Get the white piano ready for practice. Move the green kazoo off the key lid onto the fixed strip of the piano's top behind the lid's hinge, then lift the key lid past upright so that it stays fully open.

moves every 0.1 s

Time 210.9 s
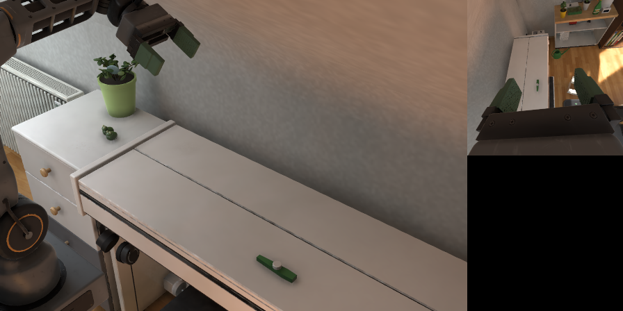C535 R472602475570550449443496418094e388588432

R500500500500500500476
R504506501
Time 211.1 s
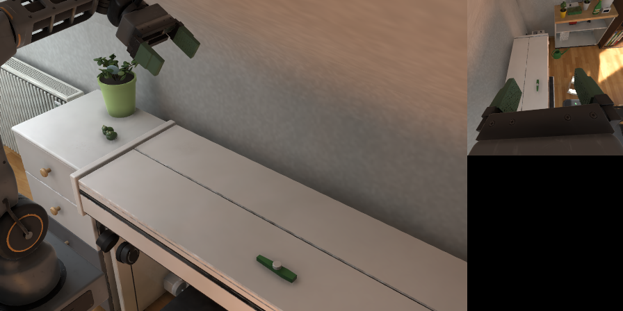C535 R473602475570550449443496418092e388588432

R510517501
R517529502
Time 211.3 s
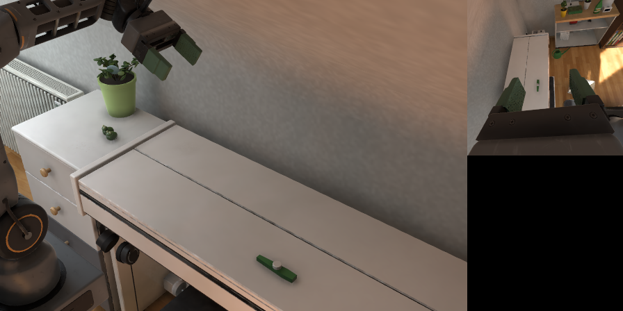C535 R475607475570550449443496418074e388588433

R520537503501501501500
R522543504
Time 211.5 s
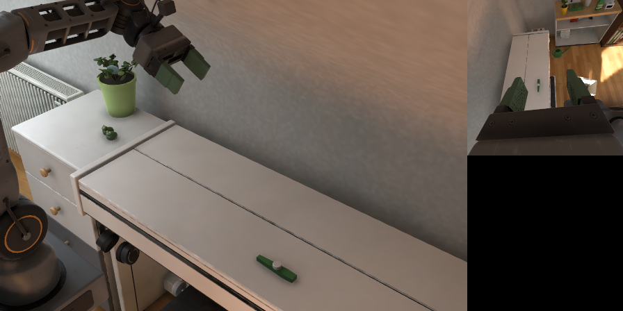C535 R480616476569551449442496418070e390588436

R522546505501501501500
R521547504502501501500
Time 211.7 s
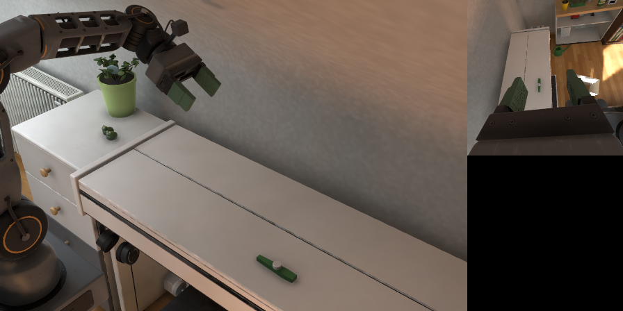C535 R485626477568552448442496419070e393588439

R520547504502501501500
R519547504502501501500
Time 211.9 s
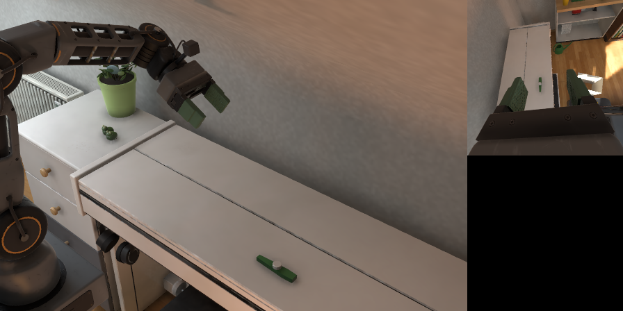C535 R489636478567553449441497419070e397588443

R519547505502501501500
R519548504502501501500
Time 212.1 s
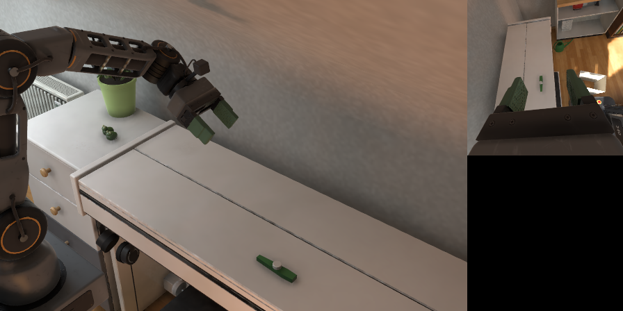C535 R493646479566554449440497420070e402589447

R519548504502502501500
R518548504
